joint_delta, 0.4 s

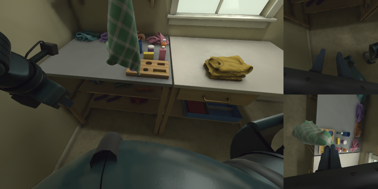R joints 134 15 -80 61 -80 105 -41, 498 -76 1295, 49 9 -87, 87 -1 49, 2. L joints 88 50 -68 136 84 -103 42, 366 165 959, 34 -1 -94, -61 -76 -21, 28. Torso joints 299. Base. Head -14 48. Camera 106 -19 1225, 64 -16 -75, -24 -97 0

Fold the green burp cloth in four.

R500501500500500499501501 B494474490
